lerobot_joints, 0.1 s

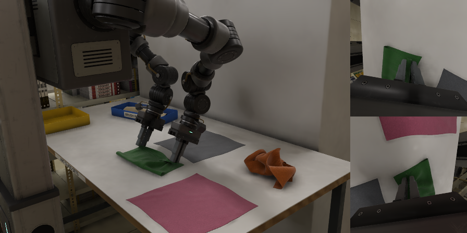R joints 75 -8 -127 68 -57 27 78, 371 -12 26, -50 1 -87, -87 -2 50, 7. L joints 76 17 -127 86 -60 18 70, 365 197 25, -51 1 -86, 86 3 -51, 14. Torso joints 858. Base. Camera -288 -893 514, 58 76 -29, 79 -61 -4
{"right_j1.pos": 74.5, "right_j2.pos": -7.6, "right_j3.pos": -126.7, "right_j4.pos": 68.4, "right_j5.pos": -57.5, "right_j6.pos": 27.0, "right_j7.pos": 77.9, "right_grip.pos": 7, "left_j1.pos": 76.2, "left_j2.pos": 16.9, "left_j3.pos": -126.9, "left_j4.pos": 85.6, "left_j5.pos": -59.8, "left_j6.pos": 17.9, "left_j7.pos": 69.9, "left_grip.pos": 13, "t1.pos": 858.3, "forward.pos": 0.0, "left.pos": 0.0, "turn_left.pos": 0.0}

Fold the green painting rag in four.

{"right_j1.pos": 74.6, "right_j2.pos": -7.8, "right_j3.pos": -126.8, "right_j4.pos": 68.0, "right_j5.pos": -57.6, "right_j6.pos": 27.4, "right_j7.pos": 77.6, "right_grip.pos": 22, "left_j1.pos": 76.3, "left_j2.pos": 17.2, "left_j3.pos": -126.7, "left_j4.pos": 85.9, "left_j5.pos": -59.7, "left_j6.pos": 17.8, "left_j7.pos": 70.0, "left_grip.pos": 22, "t1.pos": 858.4, "forward.pos": 0.1, "left.pos": 0.0, "turn_left.pos": 0.0}
